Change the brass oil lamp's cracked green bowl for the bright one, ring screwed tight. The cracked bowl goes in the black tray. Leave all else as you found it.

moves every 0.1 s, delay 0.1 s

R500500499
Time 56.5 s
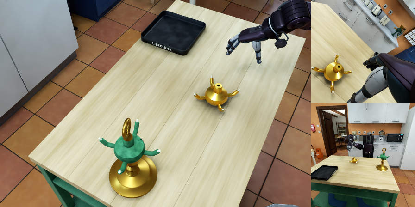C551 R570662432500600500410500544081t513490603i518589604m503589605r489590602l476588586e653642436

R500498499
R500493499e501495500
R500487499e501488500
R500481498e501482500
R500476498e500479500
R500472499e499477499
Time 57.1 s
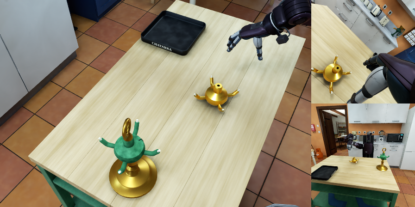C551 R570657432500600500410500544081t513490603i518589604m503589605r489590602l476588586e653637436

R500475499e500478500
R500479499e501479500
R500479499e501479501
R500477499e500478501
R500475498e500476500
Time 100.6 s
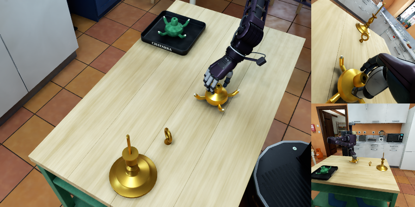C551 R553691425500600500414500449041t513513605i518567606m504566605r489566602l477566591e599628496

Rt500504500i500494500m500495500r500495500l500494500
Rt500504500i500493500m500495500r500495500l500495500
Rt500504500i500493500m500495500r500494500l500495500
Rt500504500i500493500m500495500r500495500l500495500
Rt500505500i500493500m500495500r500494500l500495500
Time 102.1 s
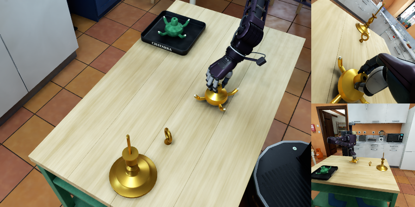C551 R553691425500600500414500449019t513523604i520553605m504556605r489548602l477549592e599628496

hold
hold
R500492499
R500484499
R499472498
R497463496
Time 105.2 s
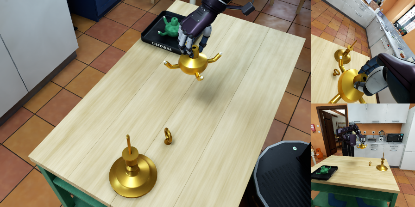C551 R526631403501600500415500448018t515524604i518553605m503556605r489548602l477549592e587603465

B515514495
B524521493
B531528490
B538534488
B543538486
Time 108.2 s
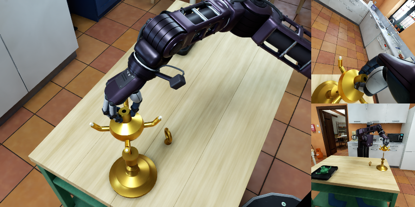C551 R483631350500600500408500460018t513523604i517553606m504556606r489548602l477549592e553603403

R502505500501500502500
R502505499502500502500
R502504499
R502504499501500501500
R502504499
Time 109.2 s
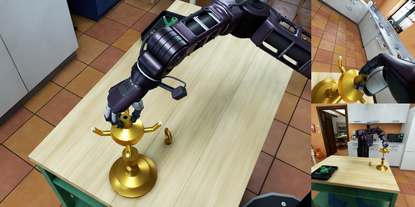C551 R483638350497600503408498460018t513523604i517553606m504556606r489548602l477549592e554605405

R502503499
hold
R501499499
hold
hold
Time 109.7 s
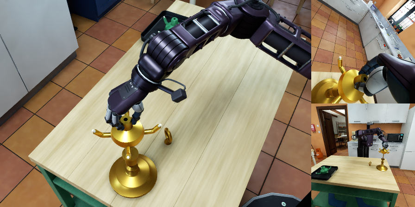C551 R483639350497600503408498460018t513523604i517553606m504556606r489548602l477549592e553606406

R502508499
R502518499
R502526500
R501527500500500501500
R502526499e499509504
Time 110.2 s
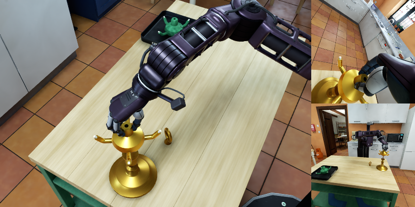C551 R483647350497600503408498460018t513523604i517553606m504556606r489548602l477549592e553609407

R502523499e500508504
R502518499e499506502
R502513499e499505501
R502506499
R502502499t501521493i500487495m500490496
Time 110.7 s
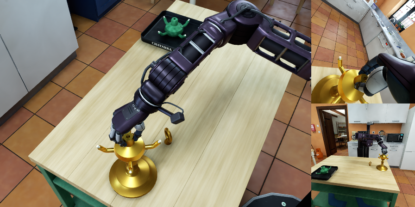C551 R484657350497600503408498460018t513523604i517553606m504556606r489548602l477549592e552613408

R501498500t500507499i500495499m500496499
Rt500499500i500501500m500501500r500501500l500501500
Rt500498500i499504500m500503500r500504500l500504500
Rt500496500i499505500m500505500r500506500l500506500
Rt500485499i499517499m500516499r500519500l501517501
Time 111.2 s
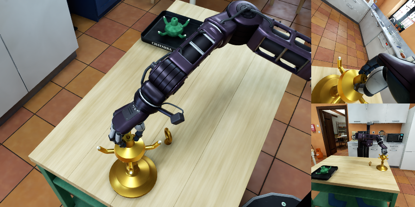C551 R483657350496600503408498460024t513521604i517556606m503558606r489550602l477551592e552613408

Rt500487499i500515499m500511499r500516500l500516501
Rt500492500i501509500l500514500
Ri501502500r500506499l500507499
R502492499
R502479499t500501500
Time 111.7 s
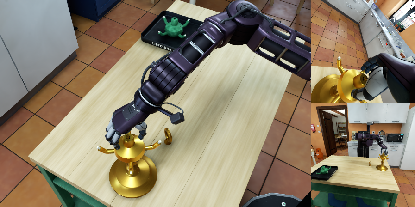C551 R483657351496600503408498460049t512508604i518570605m503570605r489569602l477571592e552613408

R507470505t500507500i500495500m500490500r500495500l500496500
R517469517t500506500r500495500
R528479530500501499500t500505500i500495500m500495500r500495500l500496500
R536495538499501498500t500504500i500495500m500498500r500495500l500496500e529504540
R539511542499502498500t500504500i500495500l500496500e534512544
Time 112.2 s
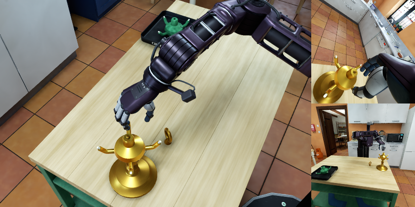C551 R491646359497600502408498461037t513514604i518565605m503562605r489564602l477567592e557610414

R538519541499501498500t500501500i500499500m500501500l500496500
R535527538499501498500t500507499i500496499m500497500
R530535532499501498500t500502500i500499500m500499500
R522544523t501510498i500494499m500497499
R513551513t500499500i500501500m500501500
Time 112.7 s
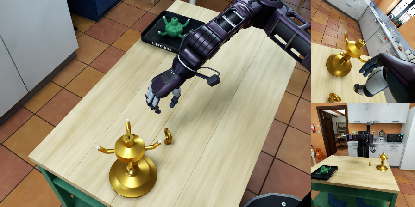C551 R507658377499600500407499463027t513520604i518560605m503560605r489561602l477562592e574619434

R507552506i500501500
R504547503m500501501
R503538502
R502530501
R502519500
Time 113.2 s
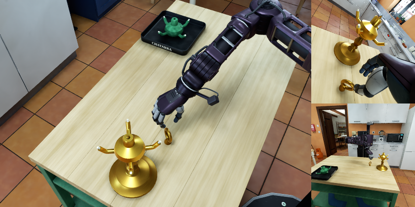C551 R510681381500600500407500463028t513519604i518560605m503560605r489561602l477562592e578628438

R501509499
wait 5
R500499499
hold
R500499499
hold
hold
R499508500e498498498
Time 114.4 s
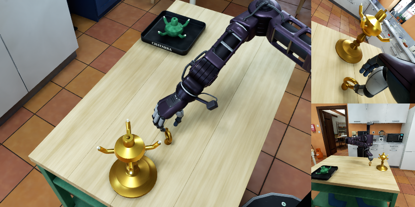C551 R510685381500600500407500463028t513519604i518560605m503560605r489561602l477562592e578629437

R499517500500500499500
R499519500
R500516499
R501509499
hold
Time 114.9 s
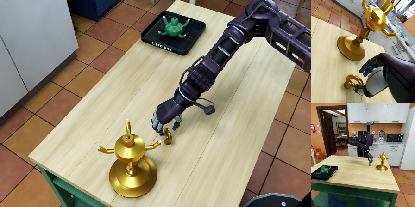C551 R509691381501600500407501463028t513519604i518560605m503560605r489561602l477562592e576629436

hold
Rt500504501i500496501m500495500r500496500l500495500
hold
Rt500504500i500495500m500494500r500496500l500495500
Rt500505500i500493500m500494500r500496500l500495500
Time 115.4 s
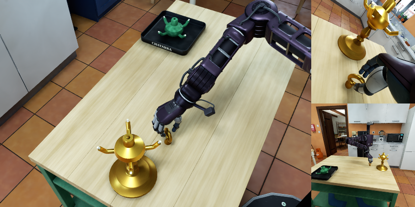C551 R510692381501600500407501463022t513522605i518556606m503556605r489558602l477558592e576629436

Rt500505500i500493500m500494500r500496500l500494500
Rt500505500i500494500m500494500r500496500l500494500
Rt500505500i500493500m500494500r500496500l501494500
Rt500505500i500493500m500494500r500496500l501494500
Rt500502499i500495499m500499499r500492500l500493500
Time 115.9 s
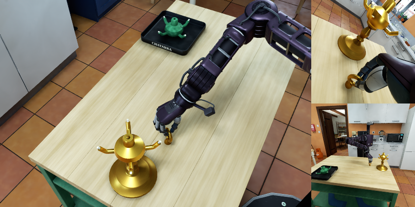C551 R510692381501600500407501463008t513528605i518548607m503548606r489552602l477549592e576629436

Rt501507497m500499498r500490500
Rt501512496i499496497m500498498
hold
Rt501510497i499494497m500496499l501499500
hold
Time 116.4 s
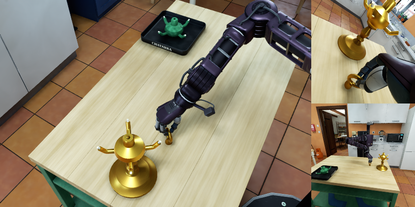C551 R510692381501600500407501463006t513530604i518548606m503548605r489541602l476543592e576629436

R500496499
R500491499
R500482499
R501473499
R500461498
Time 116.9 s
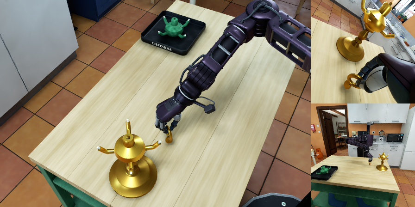C551 R509688381501600500407501463006t513530604i517548606m503547606r489541602l477542592e576629437

R498452496500498500500
R496447494500497500500
R495445492500496500500
R493446490500494500500e492480492
R490446487500491500500
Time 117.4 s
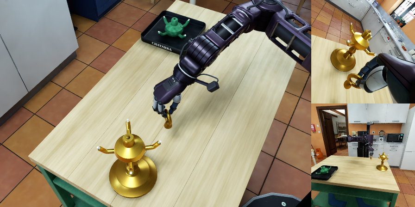C551 R508664379500600500409500459006t513530604i517548606m503547606r489541602l477542592e577624436

R486448483500488500500t500508498i500493498
R484452480500486500500
R481460477500485501500
R478471474500483501500
R476479472500482500500
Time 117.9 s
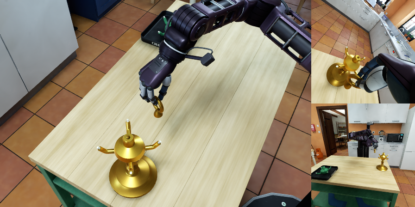C551 R499641370500600500420500440006t513529605i518547606m503547606r489541602l477542592e568613428

R476482472500481500500
R476484472500481501500
R478487474500482501500e477492462
R480490476500484501500
R483493480500486501500t500510497
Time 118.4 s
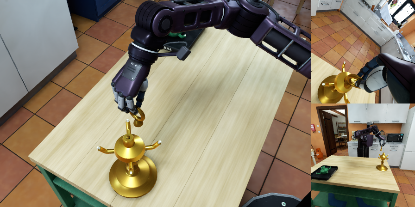C551 R487633357501600500443500418006t513529605i518547606m503547606r489541602l477542592e555608410

R488500485500489501500
R493508491500494501500
R498511496
R501506498
hold
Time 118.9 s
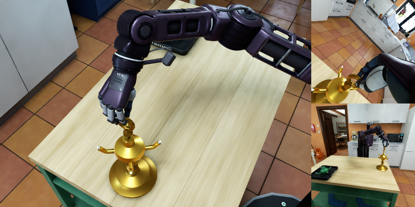C551 R482635351500600500454500411006t512529605i518547606m503547606r489541602l477542592e549609399

hold
R501499499
hold
R502502499501500502500
R503504499502500504500
R504505499502500505500
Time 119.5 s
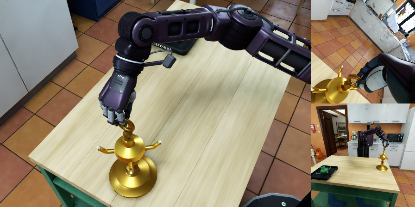C551 R482636351498600500454500411006t512529605i518547606m503547606r489541602l477542592e549610399

R504504499501499504500
R503505499
R502505499
R501503499
hold
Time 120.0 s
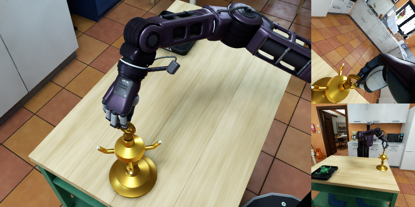C551 R483639351494600502455499411006t512529605i518547606m503547606r489541602l477542592e550611403

hold
R501500498500508500500t502516494i499491496m501494497
R501500498500516500500t503523490i499487495m501492496
R502499499500521500500t503524489
R502500499500520500500t502518493i499491497m500494497r501498499e507490507
R502499498500513500500t501506498i499497498m500498499r500499500
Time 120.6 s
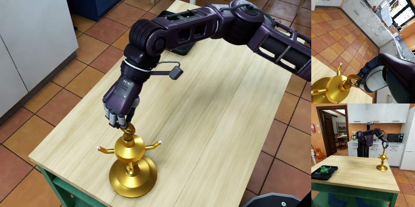C551 R483639351494600503440499420004t512530604i519546606m504547605r489542602l477542592e552610405

R502499498499506501500t500498500i499501499m500501500r500501500l500501500
R500499496495501503500t500496500i500503500m500503500r500503500l500504500
R499500493491500505500t500495500i500505500m500505500r500504499l500505500
R498501491488499507500t501485500i500517500m500516500r499523501l500522500
R497502490487499508500t502472498i500525500m500522500r499528501l500528500
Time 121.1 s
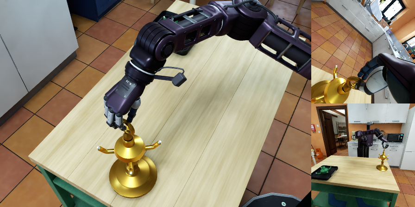C551 R482639350491600497431492428014t511523605i518549605m503550606r489544602l477546592e553609408

R497502491487499509500t503461495i500534500m500534500r500535501l498533495
R498502491488500508500t501474497i500526499r502523500l500524493
R499501490492500505500t500491499m500516499r501515498
R500500488t500503501i500505499r501509498l501506497
R499500485
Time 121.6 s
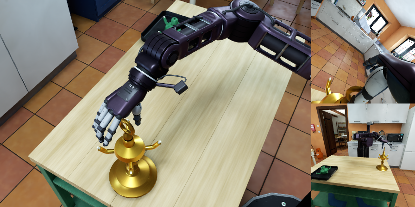C551 R480640345479595478434469431081t513485602i518588605m503588606r489585603l476586587e555615413

R496500485t500502501
R491500486t501501501
R486499489
R483500494500499500500t500504502
R482500501
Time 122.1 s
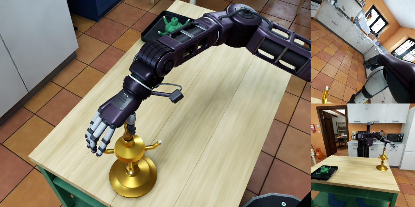C551 R477640339479595477434469431081t514486602i518588605m503589605r490590602l477587586e551615407

R485500510t497505502
R490500516
R498500519t495503501e505500509
R505500519t495500500
R513500516500499501500
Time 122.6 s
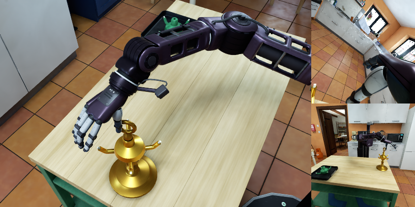C551 R470640343480595477435469431081t515494605i518588605m503589605r490590602l477587586e549617404

R519500510t497495499
R522500502t499493498
R522499494t502492498
R517499485
R511499480t505496499
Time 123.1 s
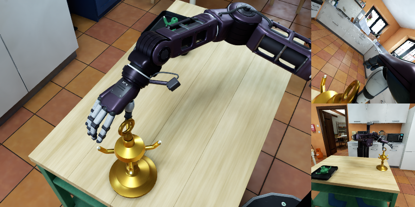C551 R478641347479595477436468430081t507490603i518588605m503589605r490590602l477587586e554616413

R502500478t506499500
R494500480501499500500t506501501
R487500485t505504502
R483500491t503505503
R482500500t501506503
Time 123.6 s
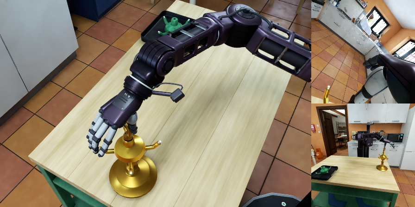C551 R478641339479595477436469429081t515484601i518588605m503589605r490590602l477587586e551615407

R484500508t499506503
R489500515t497506502
R494500519t495504501
R503500519t494502501
R510500517500499500500t493499499e509500517
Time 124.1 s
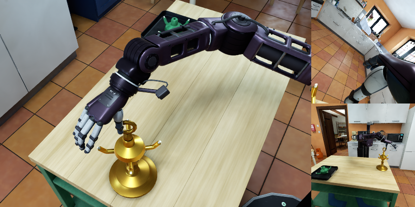C551 R471641342479595477436469429081t518493605i518588605m503589605r490590602l477587586e549617404

R517500512t494496499e512498520
R521499506t496494498e512497519
R522499497t500492498
R520499488500499500500t503492498
R513500481t505494499
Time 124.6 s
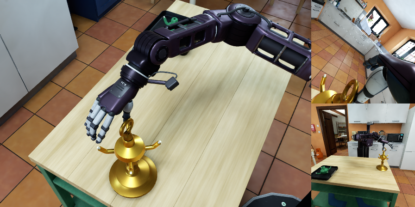C551 R477641347479595477437469429081t507492604i518588605m503589605r490590602l477587586e554617412

R505500478t506497500
R496500479t506500501
R490500483t505502501
R492500490t504504502
Rt502506503
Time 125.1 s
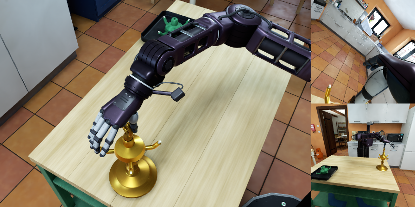C551 R478641339480595477437470428081t513483601i518588605m503589605r490590602l477587586e551616408

Rt501506503
R501499499t499506502
hold
R496499499t497505501
R489500500t496504501
